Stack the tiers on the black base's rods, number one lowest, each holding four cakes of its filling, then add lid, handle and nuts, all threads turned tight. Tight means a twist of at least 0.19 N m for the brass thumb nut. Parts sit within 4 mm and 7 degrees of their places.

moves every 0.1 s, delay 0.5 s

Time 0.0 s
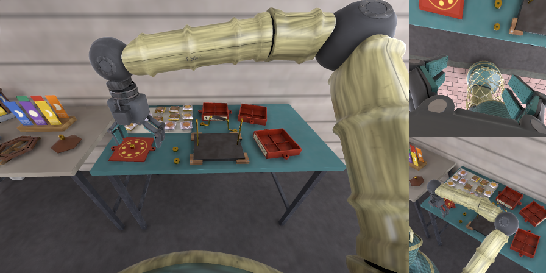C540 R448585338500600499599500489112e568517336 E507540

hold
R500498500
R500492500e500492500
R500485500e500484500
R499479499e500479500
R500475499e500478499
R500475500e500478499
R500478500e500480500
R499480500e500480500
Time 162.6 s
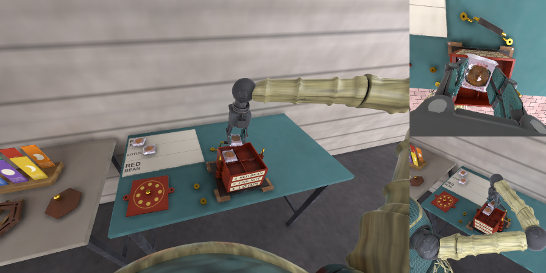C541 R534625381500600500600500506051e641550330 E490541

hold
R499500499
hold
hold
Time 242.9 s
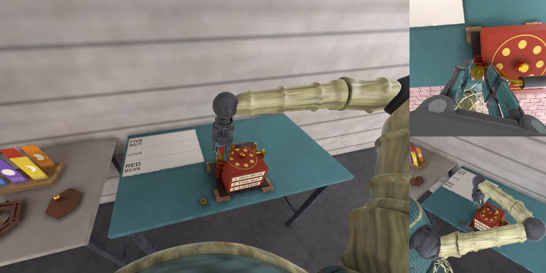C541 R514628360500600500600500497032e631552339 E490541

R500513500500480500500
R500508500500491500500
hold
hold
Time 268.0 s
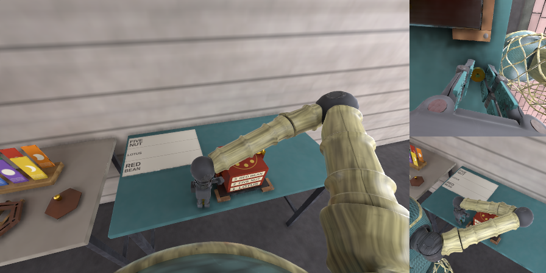C541 R496673330500600500501500400025e605573359 E490541

R512451513500484499500
R515453516500484499500
R519456519499485499500
R522458522499485500500e531488475
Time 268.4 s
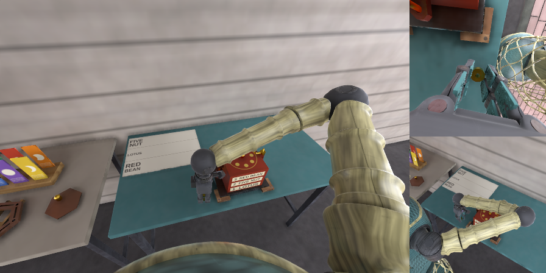C541 R496661331500600500505500400025e608566357 E490541

R526461524500485500500e532495474
R529465525501485499500
R532469526500485499500
R535472526500484499500
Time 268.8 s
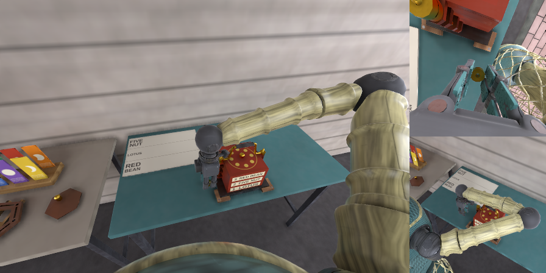C541 R501640336500600501528501404025e618554349 E490541

R538476526500484499500
R541480526500485499500
R543485525500485499500e527513474
R545490524501485499500e526517474
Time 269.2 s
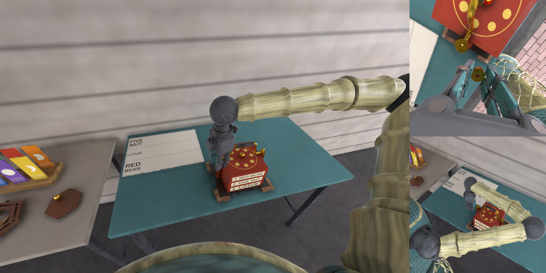C541 R512622346499600500549500413025e632550338 E490541

R546496522501485499500
R547503520500485499500
R546512518500485499500
R543521515500485499500
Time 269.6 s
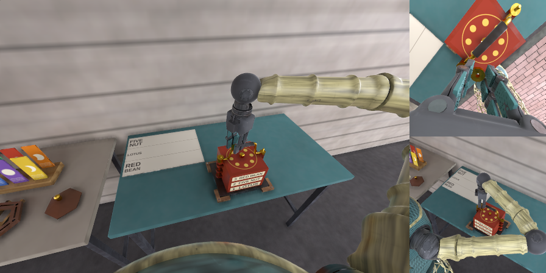C541 R529611358499600499568500427025e646552325 E490541

R533531511501488499500
R521537506501491499500
R509531503
R502521500500498499500
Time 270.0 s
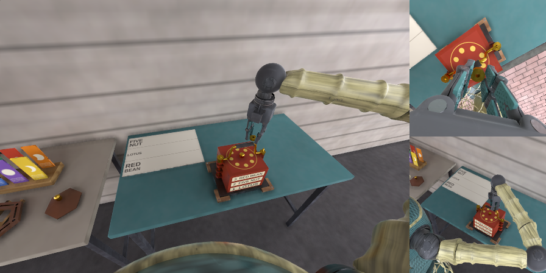C541 R549609367499600500583500445025e657559313 E490541

R499509499
hold
R499500500
hold
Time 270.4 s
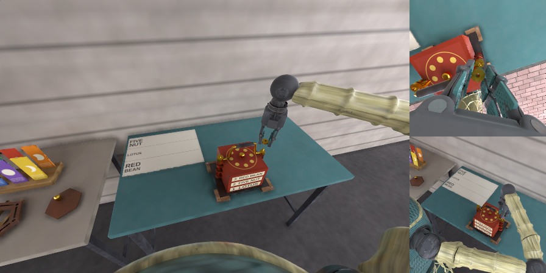C541 R564621373499600500592501461025e664566304 E490541

hold
hold
hold
R499499499
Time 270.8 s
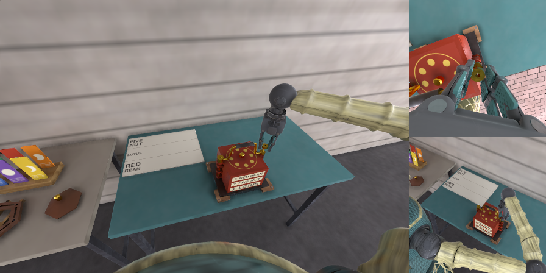C541 R565626373500600500593500463025e664568304 E490541

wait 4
R499500499
R498502499
R499503499
R499504500
R499504500
hold
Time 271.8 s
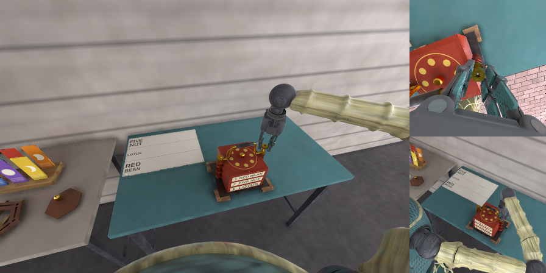C541 R565626373500600500593500463025e664568304 E490541

hold
hold
R499501499500492500500
R499502499500482500500
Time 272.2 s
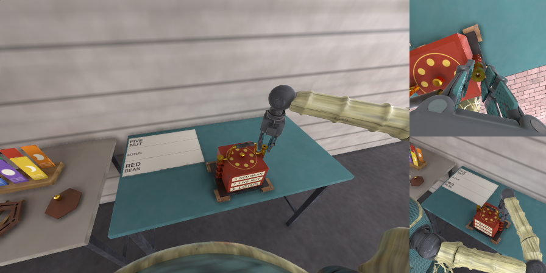C541 R564628372500600500593500463025e664568304 E490541

R500502499500470500500e501505499
R500501499499459500500
R499500499499454500500
R499500500500455500500
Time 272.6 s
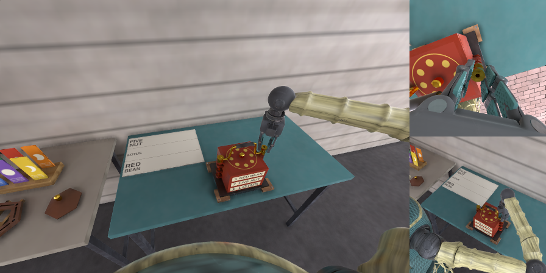C541 R564628372500600500593500463025e664568304 E490541

R499502500500465500500
R499505499500477500500
R499505500500488500500
hold
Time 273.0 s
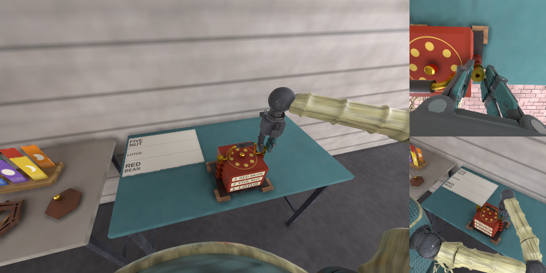C541 R565629372500600500600500505025e664569304 E490541

hold
hold
hold
hold
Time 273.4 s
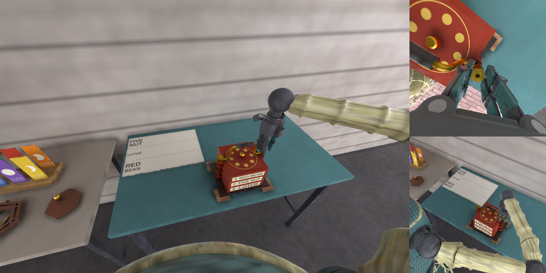C541 R564630372500600500583500555025e664569304 E490541

R499499499500522500500
R499499499500543500500e499502501
R499499499500550500500
R499499500500551500500
R499499500500551500500
R499499499501551500500
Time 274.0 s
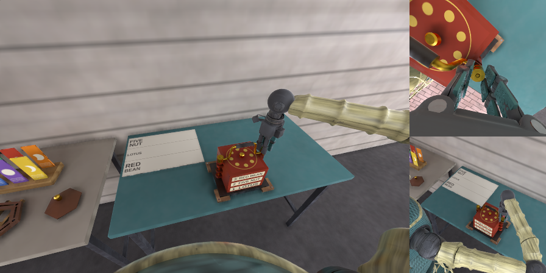C541 R564631373500600500581500558025e664569304 E490541

R499499499501551500500e501501499
R499499499500551501500
R499499500500551501500
R499499500501550500500
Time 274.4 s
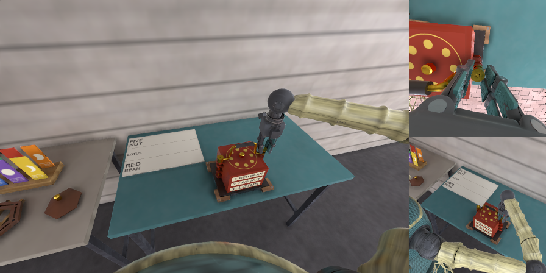C541 R564631372500600500600500492025e664569305 E490541

R499499500501550500500
R499499500501551501500e501503499
R499499500501551501500
R499499500501551500500
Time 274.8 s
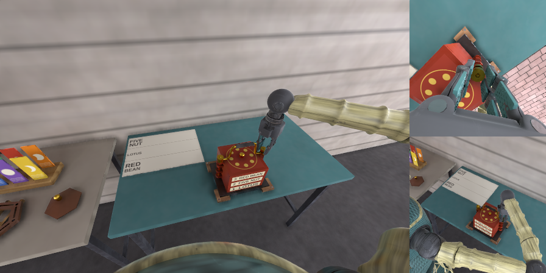C541 R564631372500600500565500424025e664569304 E490541

R499499500500551500500
R499499500501551500500
R499499500501551500500
R499499500501551500500e500501500
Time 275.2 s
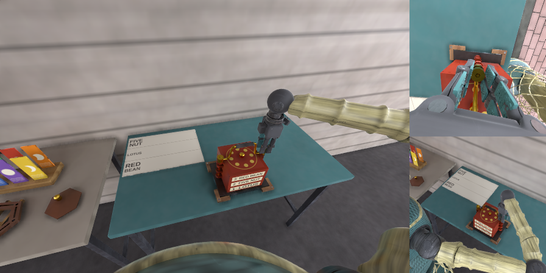C541 R564631372500600500494500400025e664569305 E490541

R499499500501551500500
R499499500500547501510
R499499500500529500506
hold
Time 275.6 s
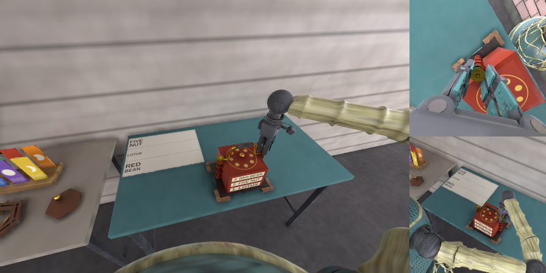C541 R564632372500600500426500433025e664569305 E490541

R500499499501501500500
R500498499501499500500
R500493499500492500500
R499488500500482500500
